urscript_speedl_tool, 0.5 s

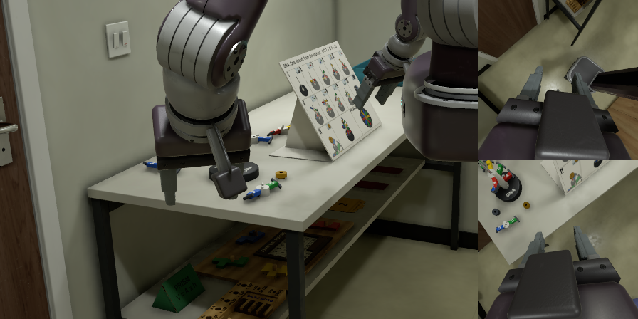R 287 344 1545, -32 80 50, 84 0 54, 60. L -58 252 724, -9 79 60, 99 1 15, 60. Base. Camera 1350, -2 29 96, 100 6 0

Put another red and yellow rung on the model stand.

speedl(in_tool([0.001, -0.002, 0.001, -0.01, 0.00, 0.00]), a=5) # right
rq_move(93) # right
speedl(in_tool([0.000, -0.003, 0.001, -0.01, 0.00, 0.00]), a=5) # left
rq_move(93) # left
set_base([-0.016, -0.119, -0.021])
